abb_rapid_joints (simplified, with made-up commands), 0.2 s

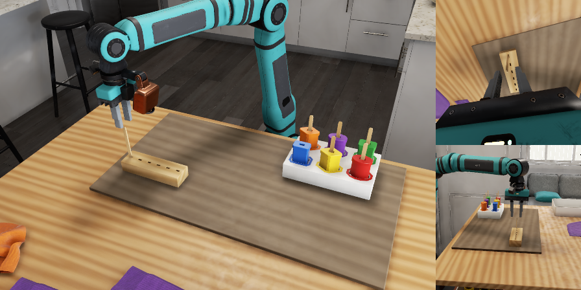R joints 12 6 83 0 90 -114, 708 -134 1047, 0 0 -100, -98 -21 0, 30. Camera 1287 687 1652, -62 -52 -59, -62 78 -4
MoveAbsJ [11.7,6.3,83.5,0.1,90.1,-114.1], v10, fine, tool0;
g_MoveTo 30.2;

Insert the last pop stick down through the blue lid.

MoveAbsJ [11.6,6.2,83.6,0.2,90.1,-113.9], v10, fine, tool0;
